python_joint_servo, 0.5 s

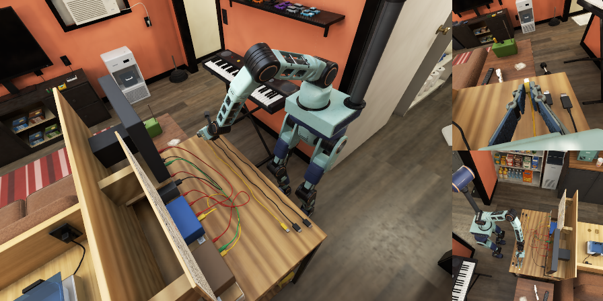R joints -2 58 -26 109 93 -26 -21, 472 -358 61, 7 -76 -65, -100 -9 0, 13. Torso joints 428. Base. Camera 800 487 889, -32 -58 -74, -80 59 -11
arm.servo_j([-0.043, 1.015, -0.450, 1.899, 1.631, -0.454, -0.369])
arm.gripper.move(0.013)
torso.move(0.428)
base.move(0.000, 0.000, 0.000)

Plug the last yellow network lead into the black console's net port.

arm.servo_j([0.000, 0.843, -0.428, 2.088, 0.872, -0.461, 0.014])
arm.gripper.move(0.000)
